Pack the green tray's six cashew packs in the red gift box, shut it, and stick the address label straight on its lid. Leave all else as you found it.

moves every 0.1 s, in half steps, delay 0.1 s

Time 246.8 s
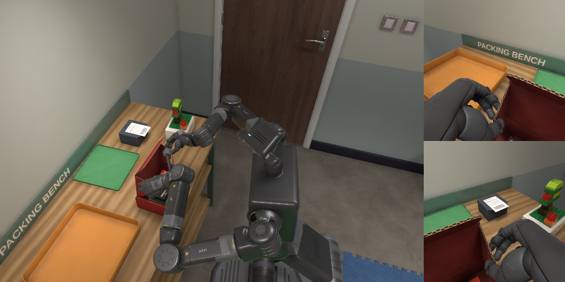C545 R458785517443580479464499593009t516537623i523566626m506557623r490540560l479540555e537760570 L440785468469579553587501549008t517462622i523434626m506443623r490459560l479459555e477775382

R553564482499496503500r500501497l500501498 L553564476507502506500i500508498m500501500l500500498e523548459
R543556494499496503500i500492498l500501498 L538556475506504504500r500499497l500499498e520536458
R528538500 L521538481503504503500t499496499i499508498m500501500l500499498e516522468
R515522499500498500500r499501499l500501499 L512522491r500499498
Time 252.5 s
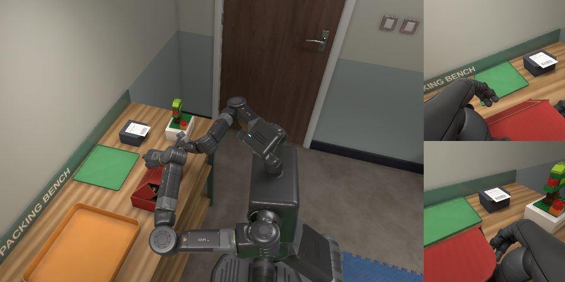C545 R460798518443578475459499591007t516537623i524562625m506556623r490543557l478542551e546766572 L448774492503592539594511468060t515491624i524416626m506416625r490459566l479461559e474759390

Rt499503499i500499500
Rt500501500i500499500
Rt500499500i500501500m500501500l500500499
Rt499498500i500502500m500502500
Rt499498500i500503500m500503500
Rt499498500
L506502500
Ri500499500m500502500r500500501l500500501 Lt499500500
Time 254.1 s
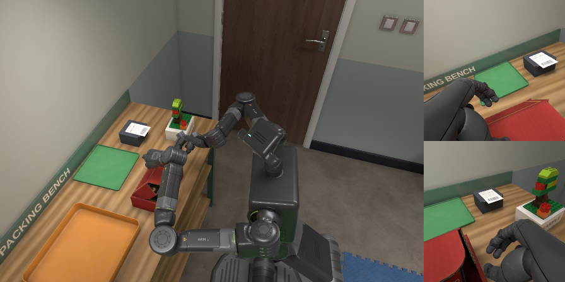C545 R469793523445579474457500590012t515534624i524560626m507560626r490540565l479539558e557761577 L448774492503592539594511468060t515490624i524416626m506416625r490459566l479461559e474759390

R436490529499472481500t501510497i499494498m499495498r500500499l500501499
R420492526500466483500t500502500i500498500m500499500r500500501l500500501e437502486
R417496523499462487500t501507498i499497499m500496498r500500499l500500499e426504481
R420500520502462493500t501513495i499494498m500493497r500500497l500500498
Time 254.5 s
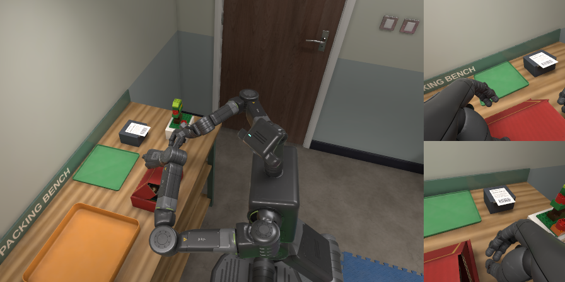C545 R458791529461585464441507581000t516540623i523555624m506555624r490540566l479539559e558757577 L448774492503592539594511468060t515491624i524416626m506416625r490459566l479461559e474759390

R423506517503462497500t500497501i500501501m500501501r500501500l500500501
R424512510504460499500t500499501i500500501m500501501r500500499l500500499
R424518497502460499500t500496501i500501500m500502501r500501498l501501499 L509506496498500501500
R421524479501460497500t499496502i501501501m500502501r500500501l501500501 L521520494493498503500
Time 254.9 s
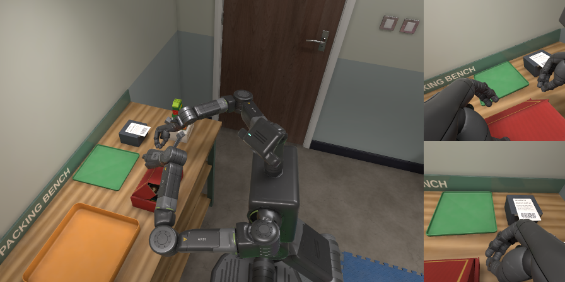C545 R442792533476587456422509561000t516541623i523555625m506554624r490541565l478539559e550758575 L448774492503592539594511468060t515491624i524416626m506416625r490459566l479461559e474759389

R421532455502458495500i501502501 L529536493488498502500
R426540430504456494500r500500502l500500502 L534546493484500504500
R441546418504458494500r500500501 L529548493485498506500
R467550414504458494500 L522546496483498506500
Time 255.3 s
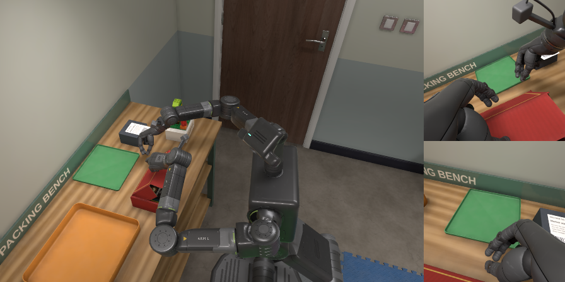C545 R425798526493588453407512536004t515537625i524556626m506556625r490541566l479539559e533762567 L452780491500595532594510469059t515490624i524416626m506416625r490459566l479461559e474761390

R496546422506464493500 L517540500484498508500
R518536435505472496500e434518440 L513530501485498512500
R531524447502480499500 L511524502489498515500
R535516457501488502500 L505522502491498516500e501502513
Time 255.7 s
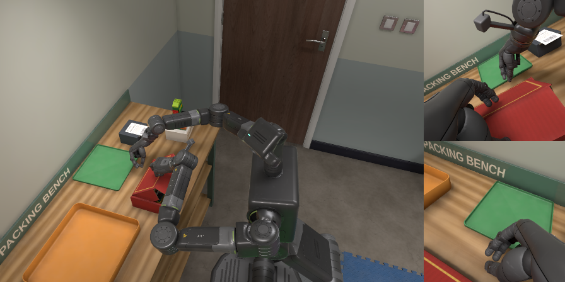C545 R420809516509589455403517516005t515537625i524556626m506556625r490541566l479539560e522765559 L454788490494597522594513469061t516491624i524416626m506416625r490459566l479461559e475762394

R532512460 L500524504489498515500e502502516
L494524507485498510500t499498501
L488524507484498502500
L485522506485498493500
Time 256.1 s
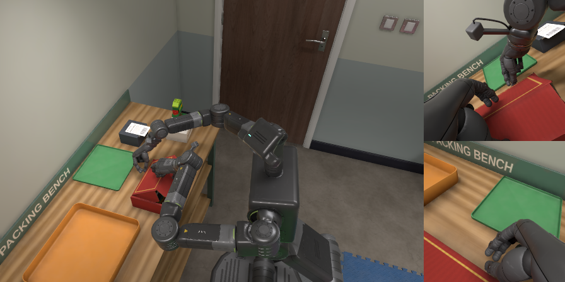C545 R424812513509589456402517514005t515537625i524556626m506556625r490541566l479539560e524766560 L453793491484598512593519469064t515494625i524416626m506416625r490459566l479461559e475760399

L485522506488498490500t499495500
Rt501499500 L489522504493498492500t500493500
L494524502497500497500t500491500
L502524499500500504500t500496500m500501500
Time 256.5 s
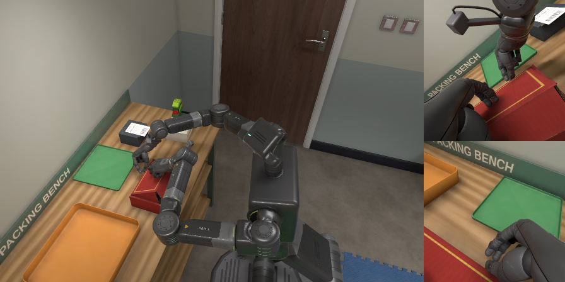C545 R424812513510589456402517514003t514538625i524556626m506556625r490541566l479539560e524766560 L451797492489599504594511469065t514496625i524416626m506416625r490459566l479461559e476760402

Rt501498500 L506524498502500510500t501492500i500503500m500505500r500500499l500500499
Rt501497500 L509524496504500511500r500500498
L509524496504500509500m500504500l500500498
Rt501496501 L511526496503500507500r500500498
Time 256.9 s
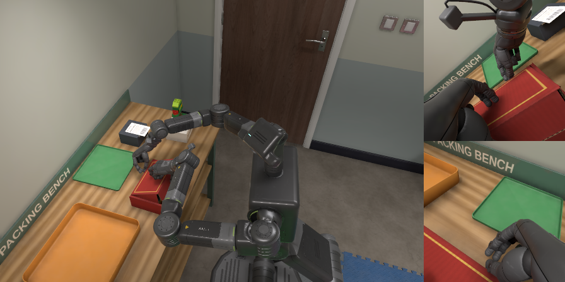C545 R424812513510589456402517513002t515539624i524556626m506556625r490541566l479539560e524766560 L450800492483598505593518469067t514498624i524417626m506416625r490459565l478461559e476763402

L511528496502500506500t501495501i500501500m500503500r500500499
Rt501495502 L511530496t500499500i500501500m500502500r500500501l500500501
Rt501494502 L511528496t500501500i500501500m500501500
L513526495497500493500t500501500
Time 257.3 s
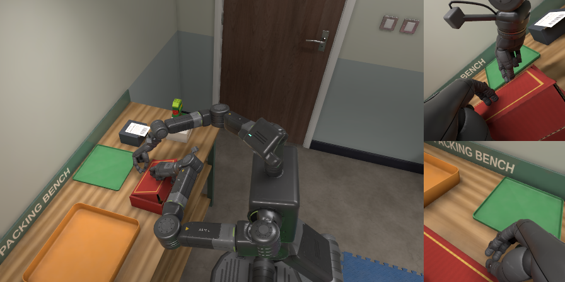C545 R424812512510589456402517513002t515540624i524556626m506556625r490541566l479539560e524766560 L451801491476597508592525470070t514498624i524414626m507413624r490459563l478461557e476764401

L515524494496500489500
Rt501493501 L515522494495502487500t501497500i500501500m500501501r500500502l501500501
L519522495494502485500t501492500i499504500m500504501r500500501e501506502
L525524493494500483500t501490500i499507500m499506501r500500499l501500499
